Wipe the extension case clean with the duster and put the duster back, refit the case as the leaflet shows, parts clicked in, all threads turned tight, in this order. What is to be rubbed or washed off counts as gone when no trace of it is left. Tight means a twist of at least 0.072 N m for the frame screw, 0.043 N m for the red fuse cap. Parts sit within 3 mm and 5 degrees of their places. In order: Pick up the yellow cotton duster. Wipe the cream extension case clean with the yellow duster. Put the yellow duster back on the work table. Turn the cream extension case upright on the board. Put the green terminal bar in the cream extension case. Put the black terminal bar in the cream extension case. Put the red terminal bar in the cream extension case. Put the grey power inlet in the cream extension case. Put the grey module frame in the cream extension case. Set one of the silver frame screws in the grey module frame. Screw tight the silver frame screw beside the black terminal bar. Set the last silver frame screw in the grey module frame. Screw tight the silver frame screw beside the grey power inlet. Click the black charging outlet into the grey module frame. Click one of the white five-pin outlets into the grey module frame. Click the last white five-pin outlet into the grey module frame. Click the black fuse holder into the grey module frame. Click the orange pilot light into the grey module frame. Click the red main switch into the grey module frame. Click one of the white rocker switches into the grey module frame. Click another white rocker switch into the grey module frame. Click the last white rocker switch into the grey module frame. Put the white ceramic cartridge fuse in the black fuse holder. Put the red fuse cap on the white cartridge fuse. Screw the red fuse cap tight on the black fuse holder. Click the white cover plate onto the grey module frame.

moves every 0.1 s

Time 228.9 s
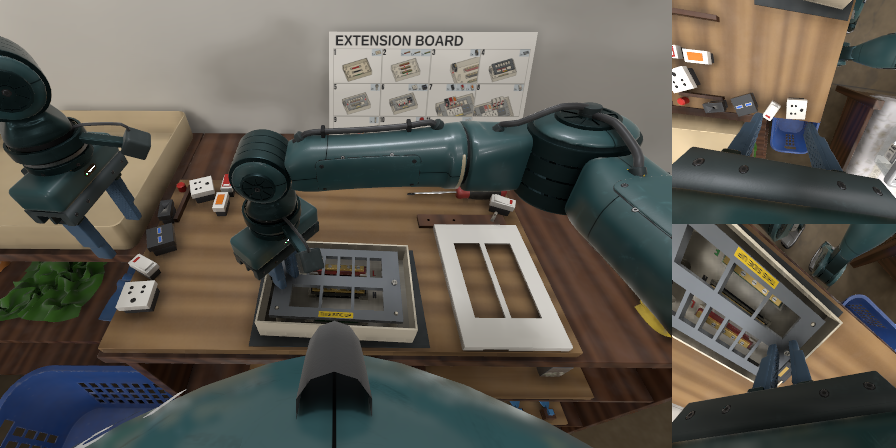C549 R477608316500600499440500420016e552547310 L421586319500600500490500400058e369534265 E500549

R499502501500478501500e499495501
R499502500
R499502500500498500500
hold
hold
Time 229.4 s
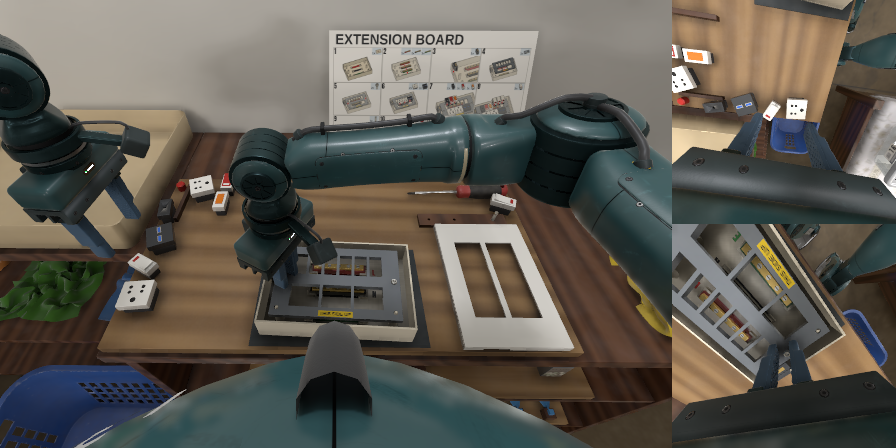C549 R477608316500600500452500412016e552544310 L421586319500600500490500400058e369533265 E500549

R498502500500515501484
R497502500500530501500
R498502500499545500500
R500502500499554500500
R500502501499559500500
